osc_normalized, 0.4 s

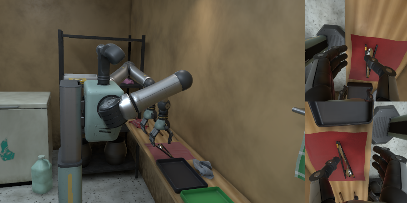R 406 39 100, 0 0 -100, -100 -1 0, 84, tips 0 -52 145, 23 50 147, 0 50 147, -23 50 146. L 388 222 109, 1 -1 -100, 100 1 0, 42, tips 0 30 145, 23 -30 146, 0 -30 147, -23 -30 146. Base. Camera -110 -1334 691, 30 93 -23, 95 -29 6

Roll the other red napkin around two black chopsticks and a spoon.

[-0.050, -0.056, -0.058, 0.000, 0.000, 0.000, -0.16, 0.000, 0.024, 0.001, 0.000, -0.036, 0.000, 0.000, -0.036, 0.000, 0.000, -0.036, 0.000, -0.007, 0.021, -0.074, 0.000, 0.000, 0.000, 0.34, 0.000, 0.017, -0.001, 0.000, 0.010, 0.000, 0.000, 0.000, 0.000, 0.000, 0.000, 0.000, 0.000, 0.000, 0.000]
